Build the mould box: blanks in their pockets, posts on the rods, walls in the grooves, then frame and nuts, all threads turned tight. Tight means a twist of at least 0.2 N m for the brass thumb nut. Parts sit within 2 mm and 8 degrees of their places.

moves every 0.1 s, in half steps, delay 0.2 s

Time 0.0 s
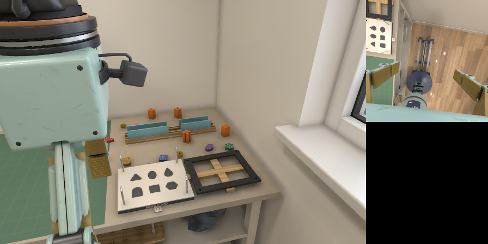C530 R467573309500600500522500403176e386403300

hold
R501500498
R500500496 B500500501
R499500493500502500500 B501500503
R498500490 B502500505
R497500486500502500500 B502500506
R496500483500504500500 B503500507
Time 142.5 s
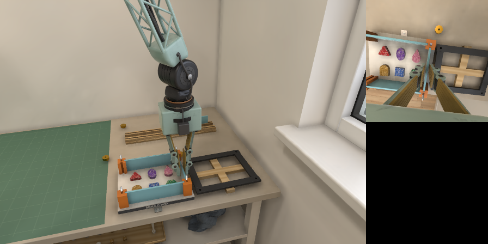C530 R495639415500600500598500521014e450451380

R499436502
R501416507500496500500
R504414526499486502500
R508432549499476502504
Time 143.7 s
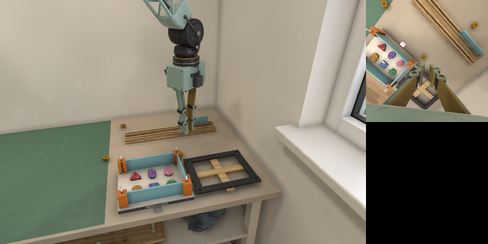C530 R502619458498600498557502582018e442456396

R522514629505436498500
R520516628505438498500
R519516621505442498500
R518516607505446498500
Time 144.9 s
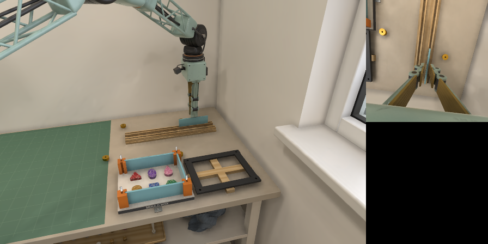C530 R510629506500600500479500598018e444494422

hold
hold
hold
hold
R499512502
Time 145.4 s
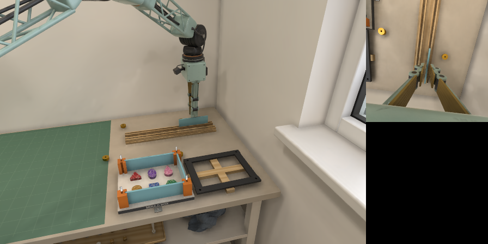C530 R510629506500600500479500598018e444494422

R501526503
R501540503
R502544501
R500540500500500500500
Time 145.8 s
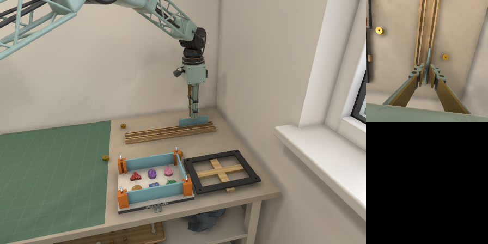C530 R510634506500600500479500598018e445497423

R498532499
R498514499
hold
hold
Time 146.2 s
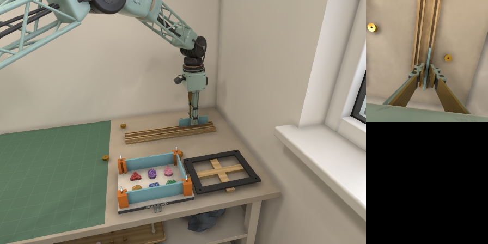C530 R510641506500600500479500598018e446501424

R500500500500500500482
hold
hold
hold
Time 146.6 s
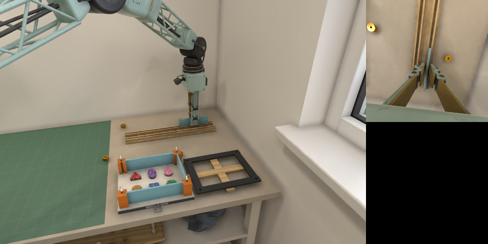C530 R510641506500600500479500598015e446501424

hold
hold
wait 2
R502484501
R500468500
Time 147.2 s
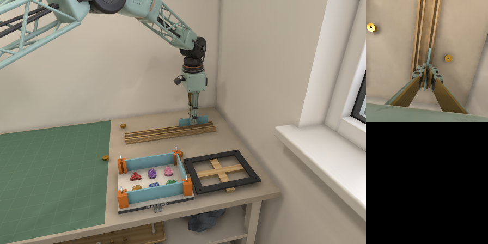C530 R510641506500600500479500598005e446501424

R495454491500504500500
R488454482500508500500
R474464459500518500500
R460478435497528501500
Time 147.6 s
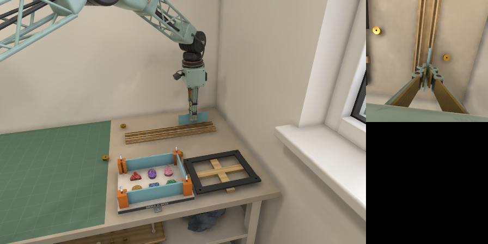C530 R509633504500600501482499598005e444493421

R445482414497538501500
R436480399497544503500
R431476391497548503500
R431478391496548505500
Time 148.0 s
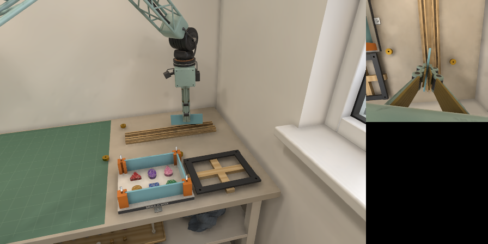C530 R498628487502600502509498600005e438471412

R430478392496548505500
R432480393493548506500
R431480391493548506500
R433480391496548505500
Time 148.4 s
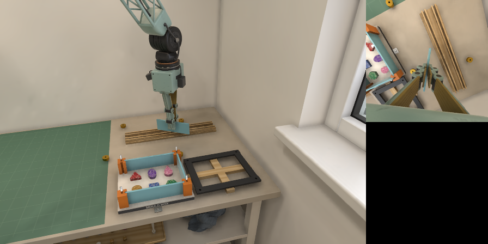C530 R483624463502600502544497590005e431451400

R433478391496548505500
R432478393494548504500
R430480392493548506500
R430480392496548505500
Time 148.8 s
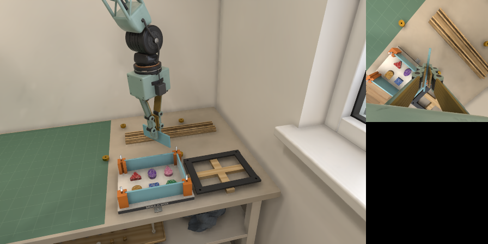C530 R468619440502600502573497568005e424436388

R432480393496546505500
R435482397494546504500
R445486409494540504500
R456496429496532505500
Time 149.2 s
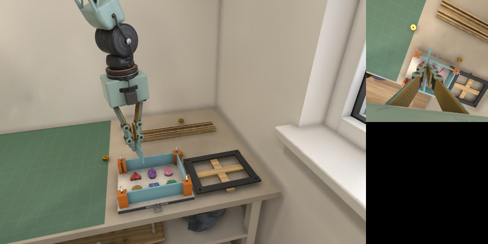C530 R453615416502600502593498538005e417424376

R471522455496520505500
R486548477496510505500
R497554492495504502500
R501538498
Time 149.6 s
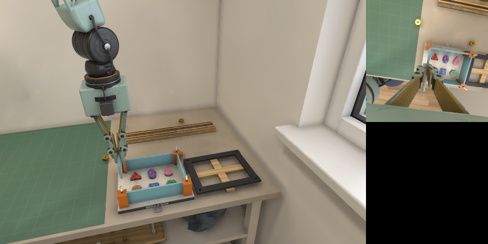C530 R446619405500600501598500522005e418424374

R499518502
hold
hold
hold
